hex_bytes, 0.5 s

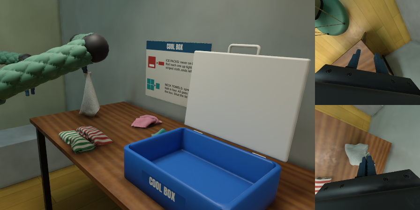R -466 216 1543, 3 88 47, 27 -46 85, 3. L -814 367 1491, -1 100 0, 17 0 99, 41. Camera 525, 1 27 96, 100 -3 0

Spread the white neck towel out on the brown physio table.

76C564831800800800FFF7FF800800800800800A1B
